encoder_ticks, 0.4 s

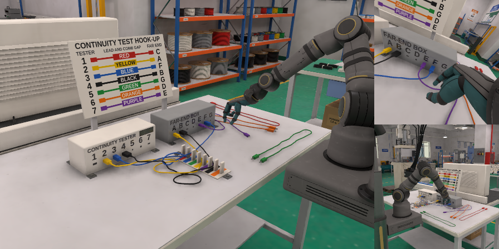R joints 60 38 53 117 -12 5 4, 522 -12 62, 4 41 -91, 99 -13 -2, 12, tips 12 22 104, 13 56 106, 5 36 62. Torso joints 513. Base. Camera -180 994 525, 63 -68 -37, -73 -69 3
2732,2482,2646,3379,1912,2100,2094,12,12,22,104,13,56,106,5,36,62,513,0,0,2048

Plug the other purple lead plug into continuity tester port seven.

2878,2805,2847,3152,1775,2531,1705,12,13,22,105,13,56,105,5,37,63,513,0,0,2048
